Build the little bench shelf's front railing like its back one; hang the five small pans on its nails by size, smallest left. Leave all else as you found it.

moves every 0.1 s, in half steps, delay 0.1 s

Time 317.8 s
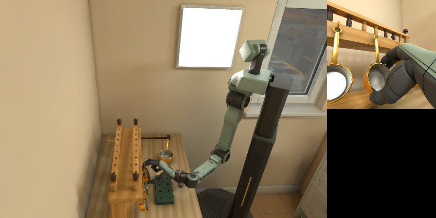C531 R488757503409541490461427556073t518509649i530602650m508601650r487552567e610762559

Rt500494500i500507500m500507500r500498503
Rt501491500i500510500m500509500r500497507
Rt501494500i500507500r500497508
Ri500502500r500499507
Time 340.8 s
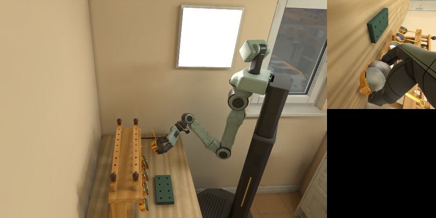C531 R504753564418556509498513401087t520505649i531612650m508611650r486552567e616763571

R447512493521472525500
R445506493517478522500
R455504494512488513500
R465504496505496505500
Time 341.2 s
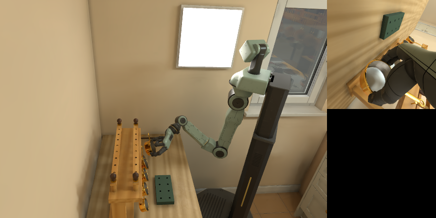C531 R492755562408540499513529405087t520505649i531612650m508611650r486552567e611762572

R482502498
hold
hold
hold
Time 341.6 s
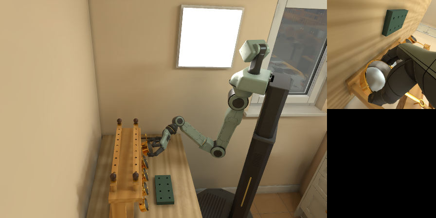C531 R488756562408539499514530406087t520505649i531612650m508611650r486552567e607762573

hold
R494500499
R487502496
R483502496
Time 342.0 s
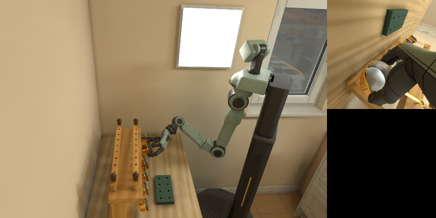C531 R487756562408539499514530406087t520505649i531612650m508611650r486552567e607762573

R484500498
R486500498
R490500497
R494500499
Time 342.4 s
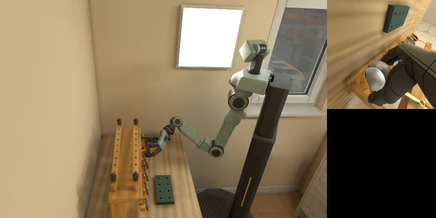C531 R484756561408539499514530406087t520505649i531612650m508611650r486552567e604761573

hold
hold
hold
R502502500
R502506500t500528498i499485501m500485499
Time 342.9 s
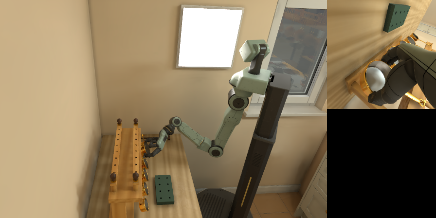C531 R483756561408539499514530406087t520505649i531612650m508611650r486552567e603761573

Rt500509500i499495500m500495500
R500502500t500499500i500501500m500501500
hold
Ri500501500m500501500
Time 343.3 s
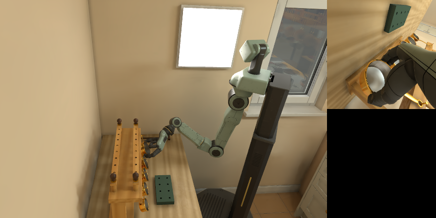C531 R483757561408539499514530406090t521503649i531613650m508612650r486552567e604761573

Rt499500500
Rt500498500i500503500m500503500
Rt500492500i500507500m500507500r500498503
Rt499489500i499506501m500509500r500499506
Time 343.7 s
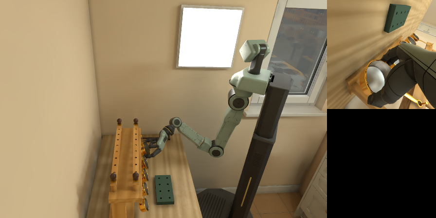C531 R483757561408539499514530406096t520501649i531616650m508615650r486552567e604761573

Rt499493500i499504500m500507500r500499506
Ri499500500m500504500r501499507
Rt500501500i500501499m500501500r501499505
R512494500i501505498m500498500r500498505
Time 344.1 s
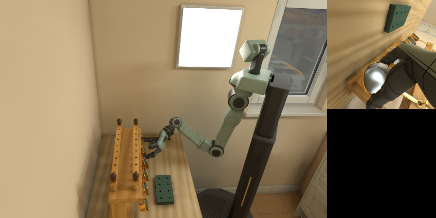C531 R483757561408539499514530406109t520492649i530618651m508624650r486550576e604761573

R528488500i501508497m500496500
R540480501i501507498r500499502
R549474502i500505498
R549462504i500502499
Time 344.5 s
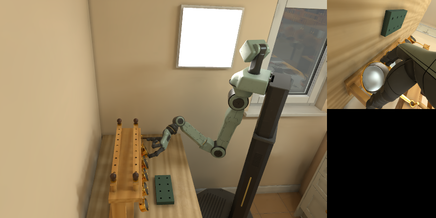C531 R489755561408539499514530406109t520493649i531621651m508621650r486548579e607762573

R543448503i500497500
R541438503
R539434503i500498500
R537436503
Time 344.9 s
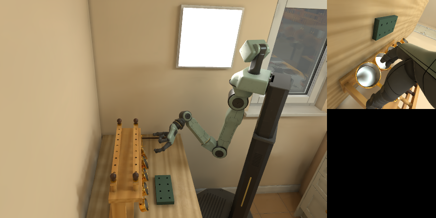C531 R499744562408539499514530406108t520493649i531620650m508620650r487548580e610762572

R533438504
R525450503
R516466502
R508482501
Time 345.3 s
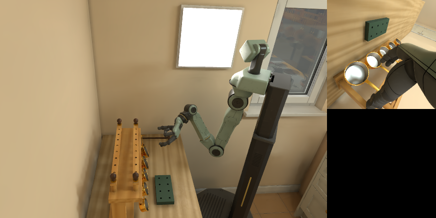C531 R506731562408539499514530406108t520493649i531620650m508620650r487548580e605762574

hold
R500498500
hold
hold
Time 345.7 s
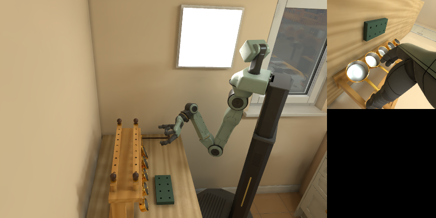C531 R508729562408539499514530406108t520493649i531620650m508620650r487548580e604761575

hold
hold
hold
hold
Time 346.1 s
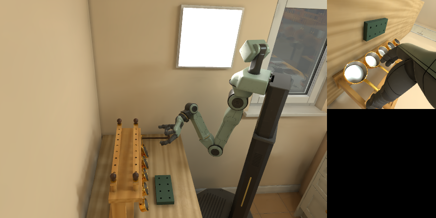C531 R508729562408539499514530406108t520493649i531620650m508620650r487548580e603761575

hold
hold
hold
hold
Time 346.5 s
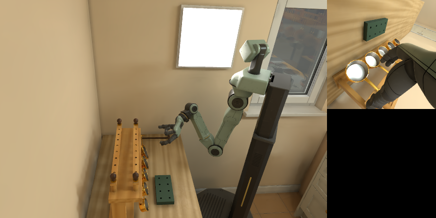C531 R508729562408539499514530406108t520493649i531620650m508620650r487548580e603761575

hold
hold
hold
hold
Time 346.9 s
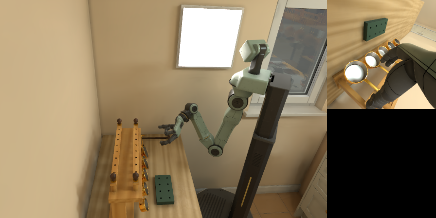C531 R508729562408539499514530406108t520493649i531620650m508620650r487548580e603761575

hold
hold
hold
hold
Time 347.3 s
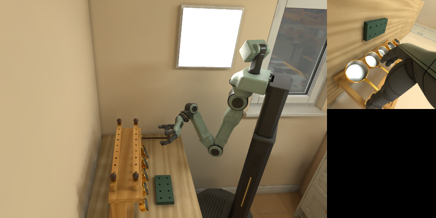C531 R508729562408539499514530406108t520493649i531620650m508620650r487548580e603761575

hold
hold
hold
hold
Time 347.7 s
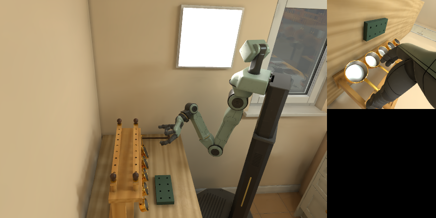C531 R508729562408539499514530406108t520493649i531620650m508620650r487548580e603761575

hold
hold
hold
hold
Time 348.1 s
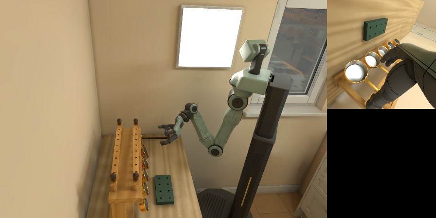C531 R508729562408539499514530406108t520493649i531620650m508620650r487548580e603761575

hold
hold
hold
hold
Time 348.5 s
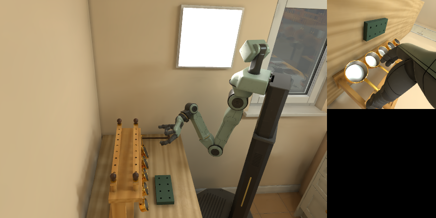C531 R508729562408539499514530406108t520493649i531620650m508620650r487548580e603761575

done
